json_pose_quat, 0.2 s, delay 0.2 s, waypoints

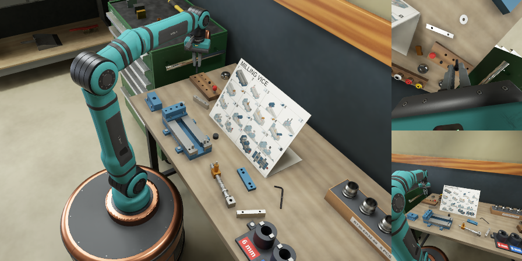R 533 196 993, 0 0 -100, -73 69 0, 11. Camera -142 -941 1842, 36 62 -70, 87 -50 1
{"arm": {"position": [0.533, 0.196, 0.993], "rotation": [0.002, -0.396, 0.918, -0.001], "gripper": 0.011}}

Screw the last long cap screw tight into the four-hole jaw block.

{"arm": {"position": [0.426, 0.131, 1.013], "rotation": [-0.002, -0.779, 0.627, 0.000], "gripper": 0.000}}
